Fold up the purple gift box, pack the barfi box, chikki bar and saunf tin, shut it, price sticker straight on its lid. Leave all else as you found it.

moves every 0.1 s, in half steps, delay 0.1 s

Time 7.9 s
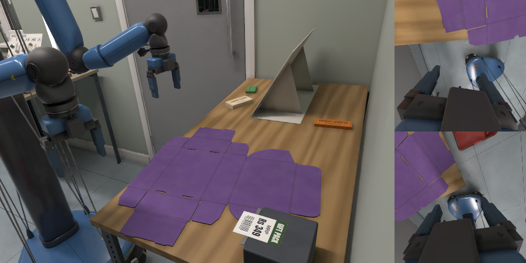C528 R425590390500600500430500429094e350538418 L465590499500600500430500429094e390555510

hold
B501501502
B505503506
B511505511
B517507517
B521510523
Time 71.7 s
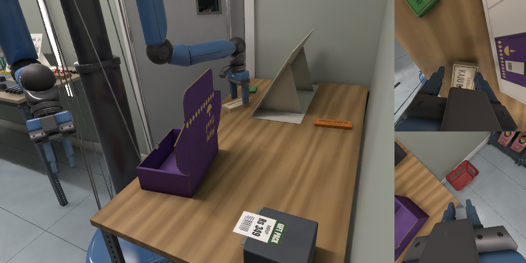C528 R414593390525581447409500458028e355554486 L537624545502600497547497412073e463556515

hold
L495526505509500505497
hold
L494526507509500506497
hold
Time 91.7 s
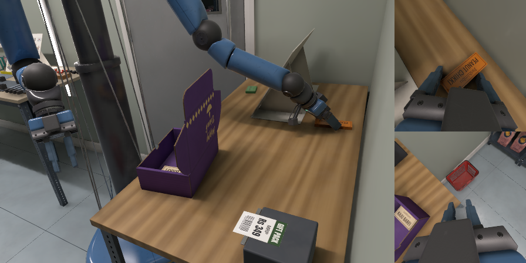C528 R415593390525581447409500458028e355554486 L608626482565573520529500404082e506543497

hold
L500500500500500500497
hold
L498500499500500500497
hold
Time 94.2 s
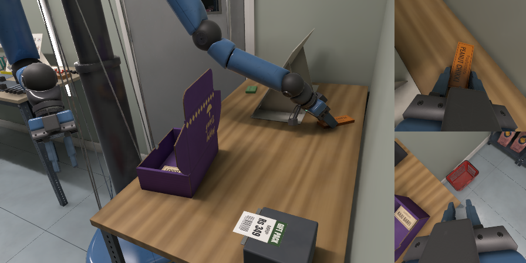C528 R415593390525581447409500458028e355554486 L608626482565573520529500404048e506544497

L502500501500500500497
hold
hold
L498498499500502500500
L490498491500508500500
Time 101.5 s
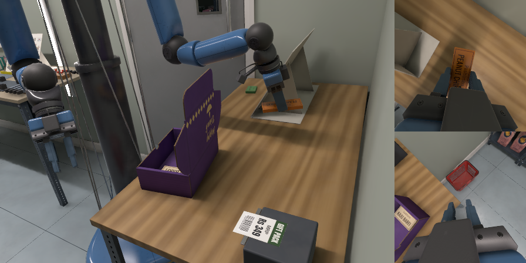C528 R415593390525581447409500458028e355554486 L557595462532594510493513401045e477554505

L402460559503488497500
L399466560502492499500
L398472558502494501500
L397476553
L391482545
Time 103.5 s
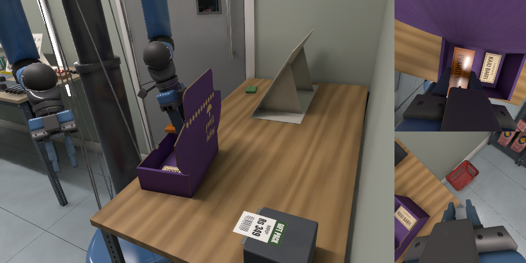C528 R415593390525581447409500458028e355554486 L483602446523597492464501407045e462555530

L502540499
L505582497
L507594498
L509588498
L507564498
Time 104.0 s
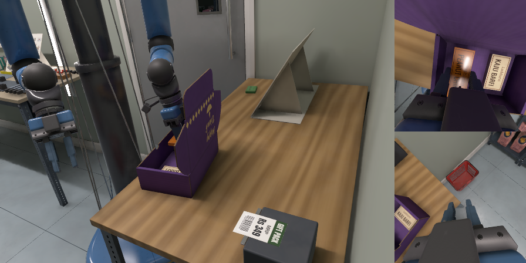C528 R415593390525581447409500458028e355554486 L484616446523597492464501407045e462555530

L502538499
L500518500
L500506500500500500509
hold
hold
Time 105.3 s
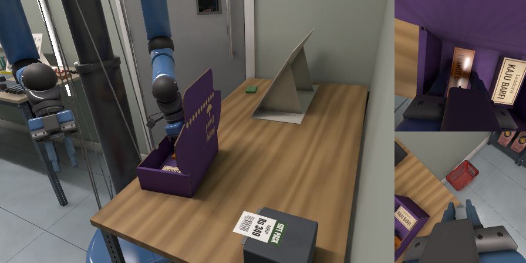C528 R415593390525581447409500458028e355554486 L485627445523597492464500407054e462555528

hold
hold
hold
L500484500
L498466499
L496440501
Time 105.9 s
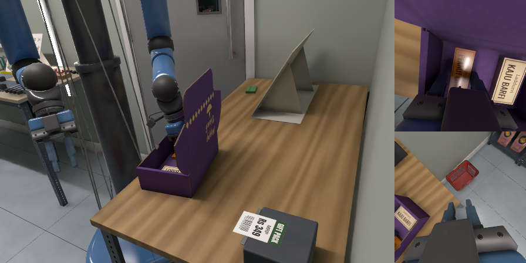C528 R415593390525581447409500458028e355554486 L485625446523597492464500407054e462555529

L495418503
L491410504
L491414510504504501500
L506436541526520503500
L526462573551536503500
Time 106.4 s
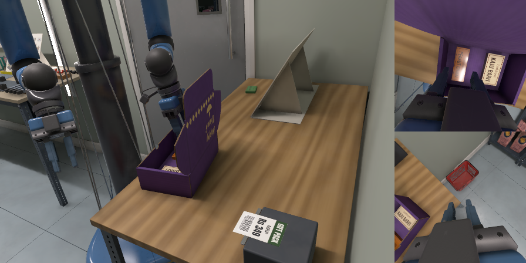C528 R415593390525581447409500458028e355554486 L483604447522597492462501407054e462554531

L545486595553538504500
L558502609547534504500
L563510612541528503500
L568514609535524501500
L571518606532520502500
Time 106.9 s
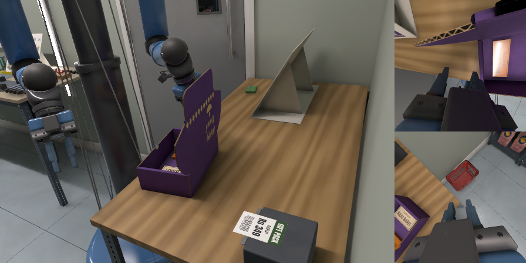C528 R415593390525581447409500458028e355554486 L496601472522594526436534432054e458554533

L575522601531518502500
L586522587531518502500
L595522577528516503540
L603518565522506504500
L604512561514496504500
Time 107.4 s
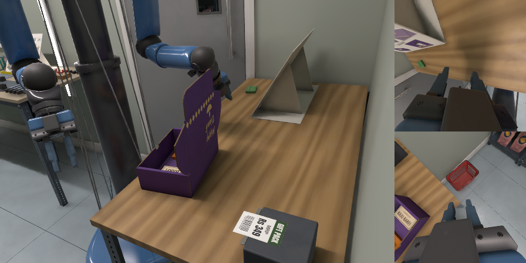C528 R415593390525581447409500458028e355554486 L518606498525585547424547455054e451554530

L588506573501488504500
L569500591491482504500
L553496605487480503500
L540496612485482500500
L534496615485482500500
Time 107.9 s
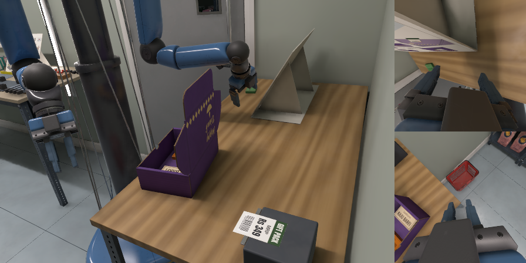C528 R415593390525581447409500458028e355554486 L540608520514586548428543445094e456555518

L529496615484482500500
L529498615484480500500
L527500615483480502500
L525502614479478501500
L523504616477476500500
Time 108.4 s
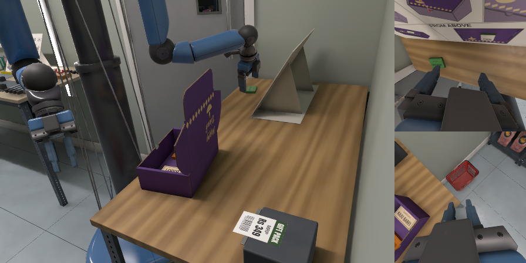C528 R415593390525581447409500458028e355554486 L548607551506594535439531427094e466556516

L522508613473474499500
L520512603471470499500
L515520576469468498500
L510524548469470498500
L505514522480482499500
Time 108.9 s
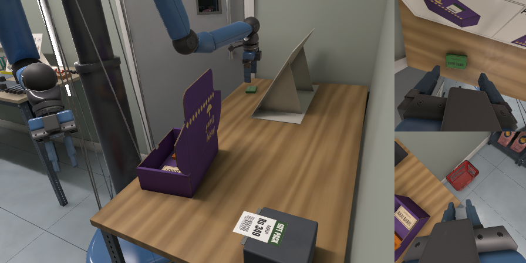C528 R415593390525581447409500458028e355554486 L554611579500600509461508408094e487552530

hold
hold
L500498500
L501504502502500501497
L503534505
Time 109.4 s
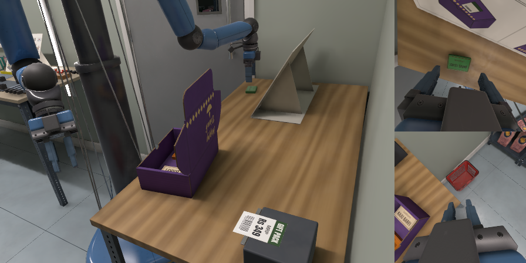C528 R415593390525581447409500458028e355554486 L554613582500600500469500405094e490550535

L505562505
L503564503
L502552501501500498497
L500532500
L500514500500500500497
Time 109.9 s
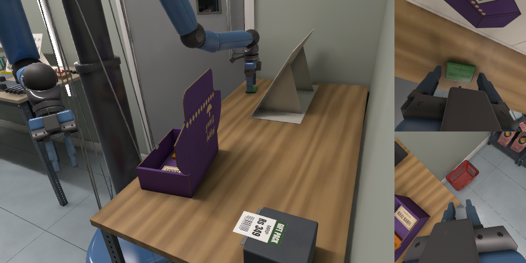C528 R415593390525581447409500458028e355554486 L555626583500600500469500405088e493548537

L500504500
hold
hold
L500500500500500500497
hold
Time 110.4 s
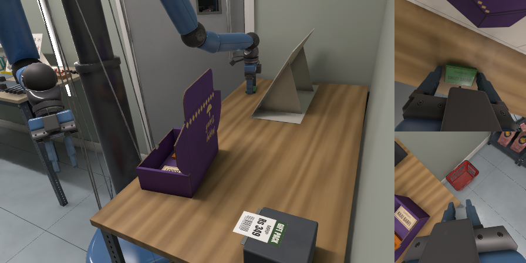C528 R415593390525581447409500458028e355554486 L555628583500600500469500405081e493548537

L498500499500500500497
hold
L500500500500500500497
hold
L500498500500500500497
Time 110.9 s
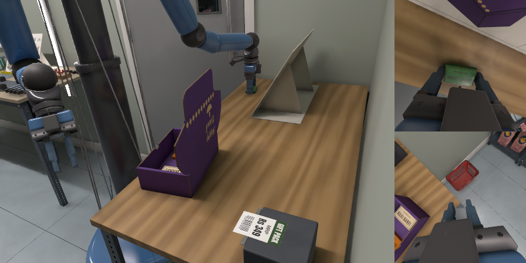C528 R415593390525581447409500458028e355554486 L555628583500600500469500405076e493548537

hold
L500500500500500500497
hold
L500500500500500500497
hold
L500494500
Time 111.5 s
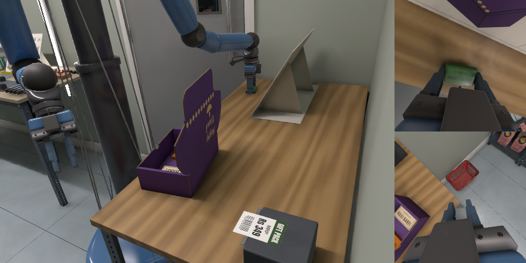C528 R415593390525581447409500458028e355554486 L555628583500600500469500405070e493548537

L500482500
L500466500
L500452500
L500456500
hold
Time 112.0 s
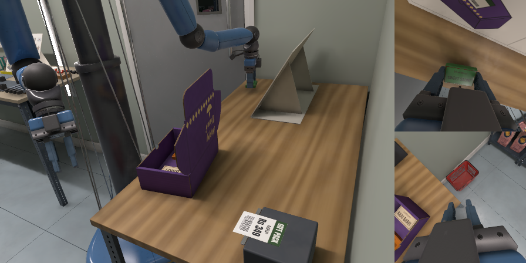C528 R415593390525581447409500458028e355554486 L556620583500600500469500405069e492549536

L498496499
L500500500
hold
L500494485501502498500
L495482455503506497500
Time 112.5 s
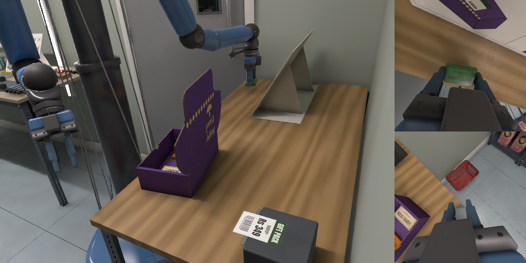C528 R415593390525581447409500458028e355554486 L555619583500600500469500405069e492549536

L493470424503510497500
L493462403505512495500
L492458392505514495500
L490458390505514495500
L490458392505514495500
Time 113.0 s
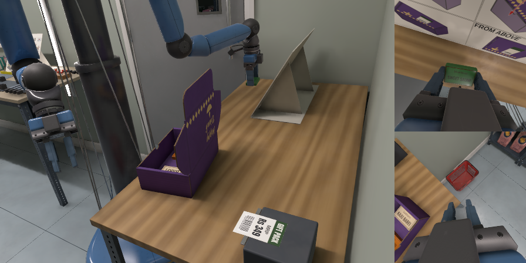C528 R415593390525581447409500458028e355554486 L553609558505600505459506409069e480554523

L488460391505516497500
L486460391505516497500
L484460390505516497500
L480462389507518498500
L476466390507518498500
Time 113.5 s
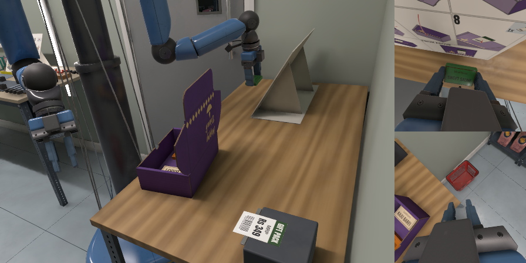C528 R415593390525581447409500458028e355554486 L549598528509599510446513417069e467556516

L469468390507520498500
L462470393507522498500
L451476398506524500500
L437484402506526500500
L424494411506528502500
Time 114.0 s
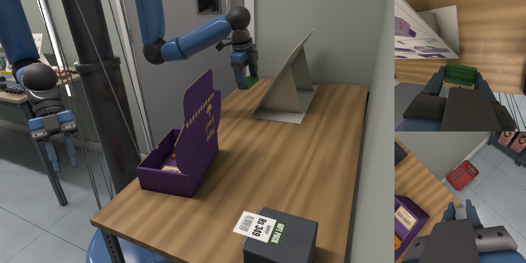C528 R415593390525581447409500458028e355554486 L538590499514598515430521431069e459556517

L411504422507528504500
L402512434507530504500
L397520445505532505500
L396524449502534507500
L396528447502536509500
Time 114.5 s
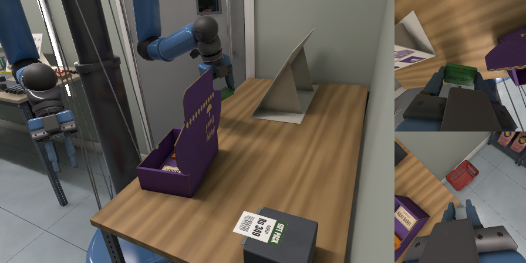C528 R415593390525581447409500458028e355554486 L511592480516597518413523455069e452554528

L401526438501536511500
L409522424498538514500
L421514409496540514500
L435508396496542514500
L449506387495544517500
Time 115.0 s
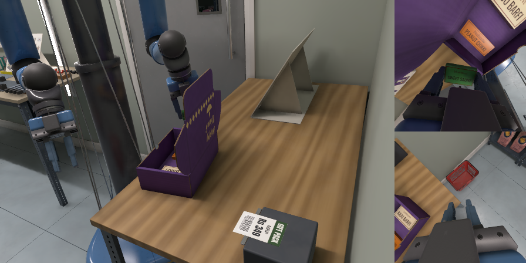C528 R415593390525581447409500458028e355554486 L487597460513598512402514490069e459554531

L461508384491548518500
L473516400490550516500
L484526427488548515500
L492524459489536511500
L498512483
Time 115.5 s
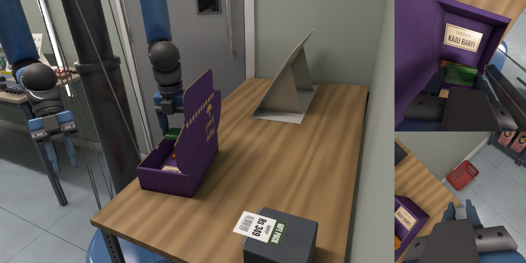C528 R415593390525581447409500458028e355554486 L478602435501600502406501533069e464556513

L501502496498504501500
hold
hold
L500542500
L500582500
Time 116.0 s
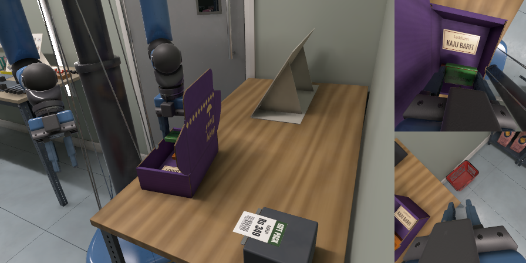C528 R415593390525581447409500458028e355554486 L478604434500600499407500537069e464556512

L499594502
L500588500
L500566500
L500538500
L500518500
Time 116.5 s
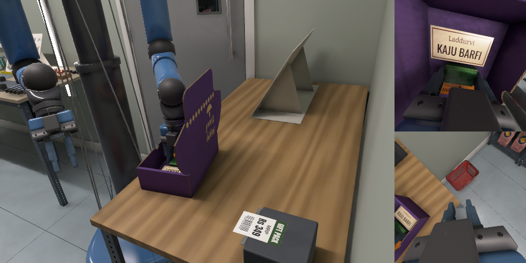C528 R415593390525581447409500458028e355554486 L478626434500600500407500537069e464556512

L500506500500500500510
hold
hold
hold
hold
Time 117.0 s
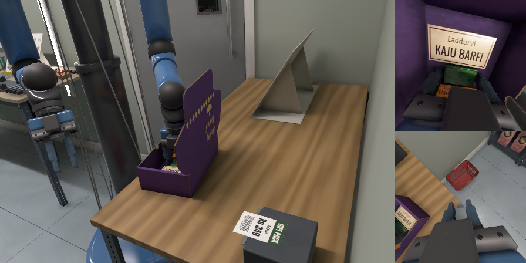C528 R415593390525581447409500458028e355554486 L478628434500600500407500537079e464556512

hold
R489488487505486503520 L499484502
R477474471513472506500 L499466502
R470466459516460502500 L498440501
R467462452513450499500 L494418500
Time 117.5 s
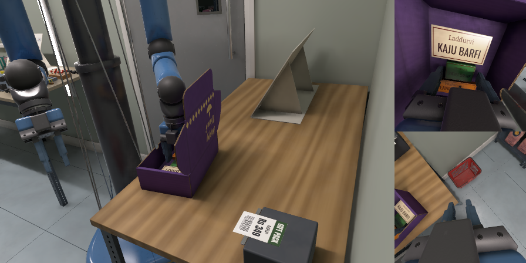C528 R412589386530585456416501445028e359555483 L478622435500600500407500537079e464556513

R464456449505440491500 L489410501
R464450449496434484500 L485412500500502500460
R463446451485432479500 L477426492497510505460
R463446453476430475500 L468442479493520512460
R464448455468434471500 L458452464489530518500
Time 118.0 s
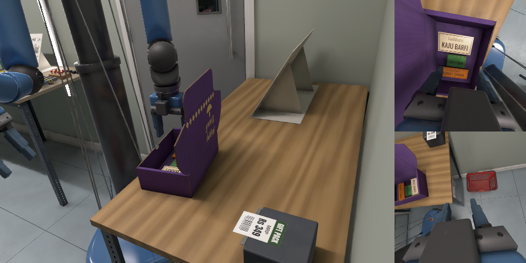C528 R402576372560578480463505407048e365555462 L474600433497600498409498542074e464556513

R468448458465440470500 L450458454487534519463
R472454466464448474500 L457468460487530517500
R476464473466460479500 L468478471491522512500
R487480486478478488500 L483488485494510507500
hold
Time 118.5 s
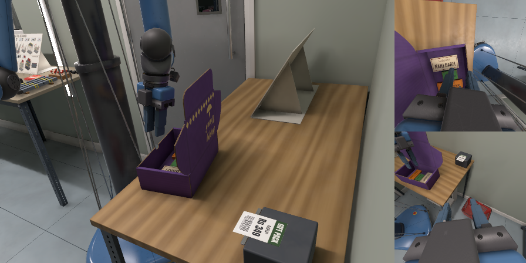C528 R393564362582556494509477403048e359551443 L463591423482598490424492564030e465555506

R501498502
L501500502500500500500
hold
hold
hold
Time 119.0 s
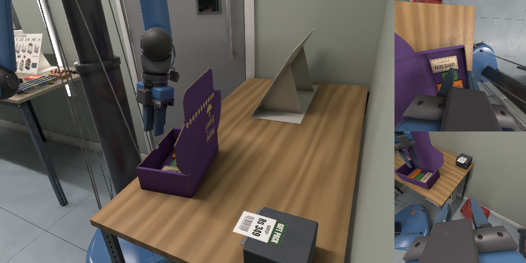C528 R393563362583556494510476403048e359550442 L463591424481598490424492564030e465555506

hold
B500499502
B499496508
B498491517
B497486525
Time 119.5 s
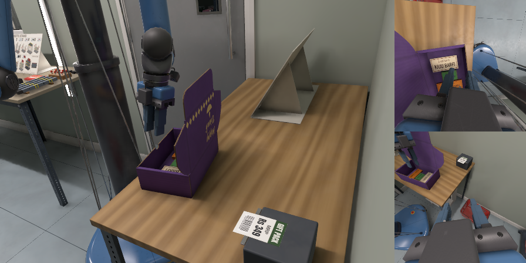C528 R395564362583556496511476404048e359550441 L463591424481598489423492563030e464555506

B496482533
R496500499501500498500 L496498499 B495479541
B494475549
B494472555
B494469561
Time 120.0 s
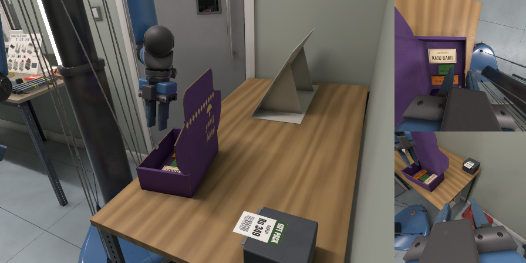C528 R407564359583556509526476406048e359550433 L464591432483598487414492550030e454555512

B494466566
B493463571
B493461574
B492460577
B492459579
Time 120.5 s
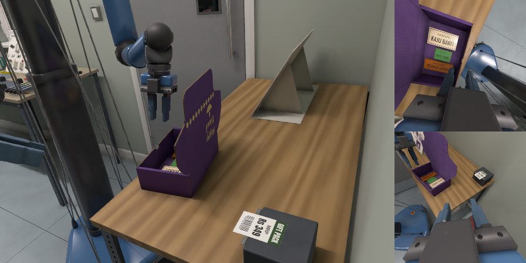C528 R428564359577556531550476417048e362550418 L464591444487598482404492525030e433555519

B493459580
B493459580
B493460578
B492461576
B493462574
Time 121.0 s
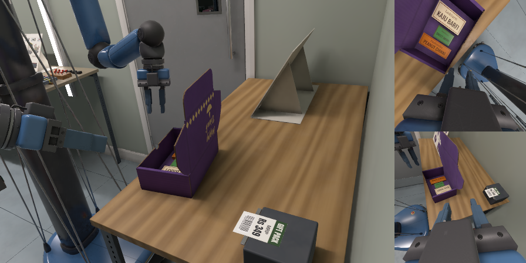C528 R452564366564556553573476436048e371550402 L460591458493598479400492494030e408555520

B493464570
B493467565
B494470559
B495472553
B495476546
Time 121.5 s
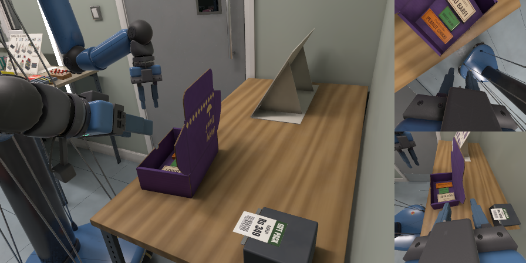C528 R468563377549556567587476457048e382550391 L453591468499598478405492469030e386555515

B495480539
B496484532
B497488523
B498493515
hold
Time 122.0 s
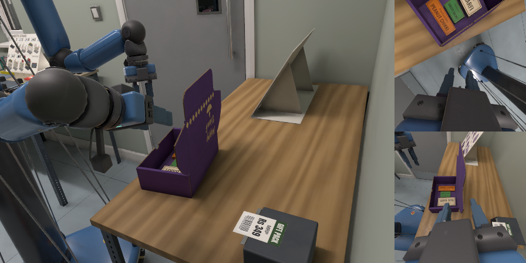C528 R476564384540555573592476468048e389550386 L449591472501598478410492458030e376555509

hold
hold
hold
hold
hold
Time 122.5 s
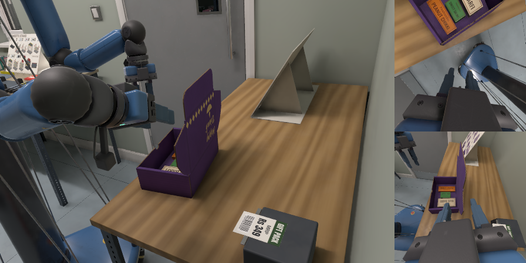C528 R476564385540556573592476469048e390550386 L449591473501598478410492457030e375555509

R498502499 L500502500
R500514500e500516500 L500514500e500516500
R502532501e500534500 L500532500e500534500
R502544501e500542500 L500544500e498542499
R500550500e498542501 L500550500e498540501
